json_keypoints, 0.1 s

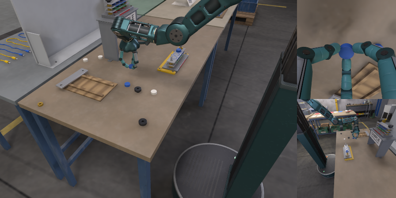R 577 -40 870, 0 0 -100, -5 100 0, 24, tips 0 -21 152, 18 10 152, -17 10 152. Base. Camera 62 763 1442, 35 -68 -65, -89 -45 -2
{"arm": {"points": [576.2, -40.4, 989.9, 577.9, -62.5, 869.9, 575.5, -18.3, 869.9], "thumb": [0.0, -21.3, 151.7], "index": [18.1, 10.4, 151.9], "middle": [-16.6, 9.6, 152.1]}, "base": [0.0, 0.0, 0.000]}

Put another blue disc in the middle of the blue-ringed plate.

{"arm": {"points": [557.7, -66.9, 1003.7, 559.4, -81.7, 883.7, 555.6, -52.3, 883.7], "thumb": [0.0, -16.3, 149.8], "index": [12.4, 6.6, 149.2], "middle": [-10.0, 5.8, 149.4]}}
